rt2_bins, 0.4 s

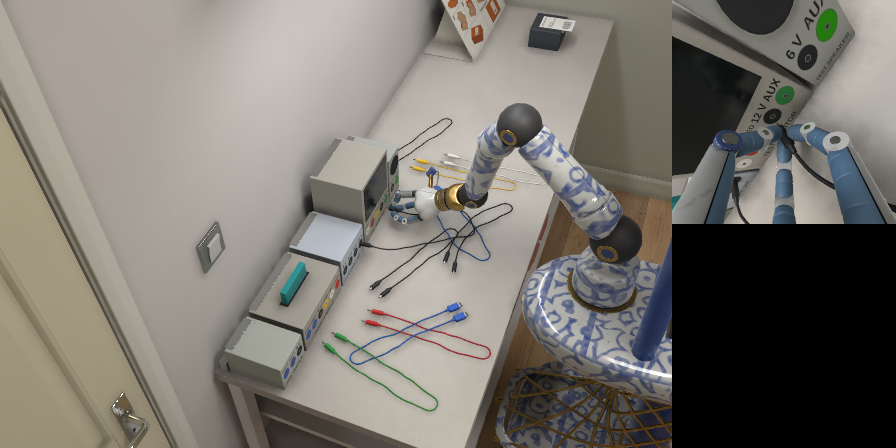R 635 -105 869, 87 1 -50, -50 -1 -87, 7, tips 0 -11 144, 10 7 145, -10 6 145. Base. Camera 68 1230 2287, 35 -61 -71, -90 -43 -8

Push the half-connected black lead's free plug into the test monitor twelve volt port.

0 137 128 128 130 128 130 255 128 127 128 128 129 128 128 129 128 128 128 128
